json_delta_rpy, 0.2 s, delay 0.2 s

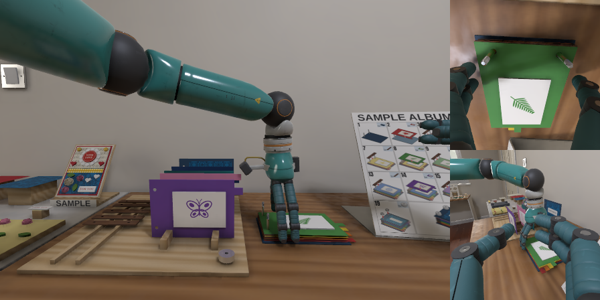R 631 -16 214, -21 98 0, 98 21 0, 26, tips 0 -22 146, 12 21 146, -12 21 147. L 626 227 28, 7 -3 -100, 83 55 4, 125, tips 0 72 146, 12 -70 147, -12 -71 147. Base. Head 36 4. Camera 173 53 213, 81 58 -8, 58 -81 0

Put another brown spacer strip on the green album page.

{"left": {"position": {"x": -0.2, "y": -0.2, "z": 18.8}, "grip": 1.00}}
